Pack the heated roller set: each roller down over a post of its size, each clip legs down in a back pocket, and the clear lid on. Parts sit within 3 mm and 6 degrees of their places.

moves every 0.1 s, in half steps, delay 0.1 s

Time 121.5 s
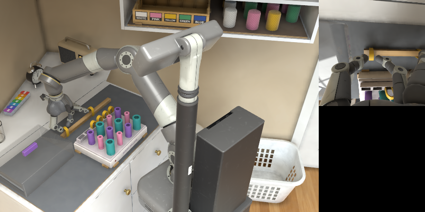C539 R390783564503600505556494583014t500481675i530624657m500519678r470625657e477675531

R502502497t500503500m500495500
Rt500501500m500498499
Rt500504498i500497503m500494497r500496503
Rt500508497i500493506m500489495r500493506
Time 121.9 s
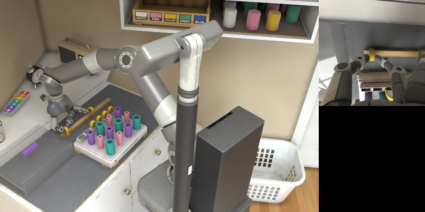C539 R390783564503600505555494583010t500482676i530624658m500517678r470624658e477674531

R503498500i500493506r500493506
R503486500t500508497i500492506m500489496r500492506
R504470498500496500500i500492506r500492506
R512456494500484500500i500492506r500492506
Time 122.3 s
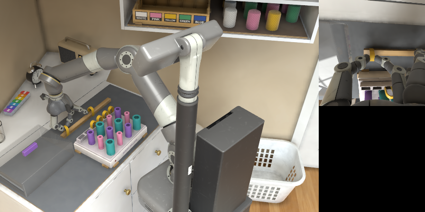C539 R390780564503600505554494584009t500484675i530614665m500516677r470614665e478673530

R522450491500468500500i500492505r500492505e519490504
R531458488500450500500i500492505r500492505e528490509
R536470485500434500500i500492505r500492505e531488508
R539476484500426500500i500492504r500492504e533488510
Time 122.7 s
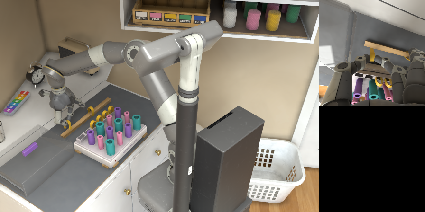C539 R396771562501600506520494598009t500484675i530605672m500516677r470605672e487666530

R542480484498426499500e534490511
R545484483498426499500e535494514
R545486483498426499500i500495502r500495502e535496514
R545488483500426500500e535498514
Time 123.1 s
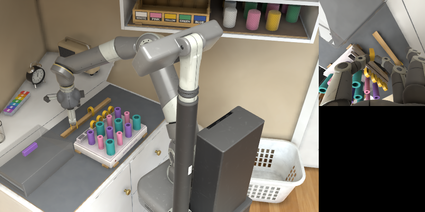C539 R405767559498600505463494593009t500484675i530598675m500516677r470598675e498660529

R543492482500428500500e535500514
R543494482498434499500e531504516
R541496485498444499500e526506515
R538502486500462500500e520506513
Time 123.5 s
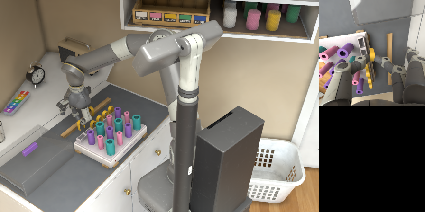C539 R414765555495600504423494563009t500484675i530595676m500516677r470595676e509657529

R534506485500478500500
R522504491
R508502496
R501500498498502499500
